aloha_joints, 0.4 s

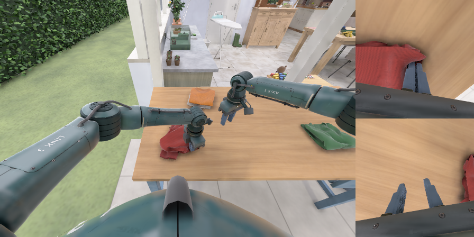R joints 84 38 -97 76 -92 79 8, 550 -233 928, 1 0 -100, -51 86 0, 36. L joints 75 -3 -103 65 81 -73 3, 459 -69 835, 0 0 -100, -92 -38 0, 2. Torso joints 446. Base. Head 0 45. Camera 111 0 1377, 71 0 -70, 0 -100 0
[1.303, -0.049, -1.797, 1.134, 1.406, -1.269, 0.060, 0.02, 1.471, 0.656, -1.685, 1.322, -1.607, 1.376, 0.139, 0.33, 0.446, 0.000, 0.000, 0.000, 0.001, 0.779]

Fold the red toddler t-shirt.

[1.314, -0.047, -1.802, 1.143, 1.417, -1.269, 0.065, 0.00, 1.472, 0.656, -1.684, 1.322, -1.606, 1.378, 0.139, 0.33, 0.445, 0.000, 0.000, 0.000, 0.001, 0.781]
